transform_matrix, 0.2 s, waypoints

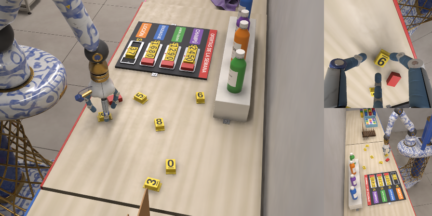R 383 17 48, -1 0 -100, -48 88 0, 62, tips 0 -39 147, 34 19 147, -33 20 147. Base. Camera 791 -866 945, -16 71 -68, 98 22 0
matrix: -0.877 -0.480 -0.012 0.383 -0.480 0.877 -0.002 0.017 0.012 0.004 -1.000 0.048; gripper: 0.062; thumb: 0.000 -0.039 0.147; index: 0.034 0.019 0.147; middle: -0.033 0.020 0.147
base: 0.000 0.000 0.000

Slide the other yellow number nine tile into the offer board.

matrix: -0.877 -0.480 -0.011 0.384 -0.480 0.877 -0.003 0.016 0.011 0.003 -1.000 0.029
